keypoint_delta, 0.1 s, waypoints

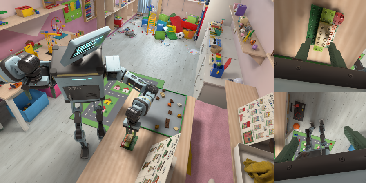R -468 656 673, 0 100 0, -98 0 -19, 110. L 33 985 697, 0 100 1, -95 0 32, 43. Base. Camera 1081, 5 65 76, 100 -8 0

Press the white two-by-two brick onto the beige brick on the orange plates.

R501500500499501500499500501 L566488558498500494502499507 B500500500
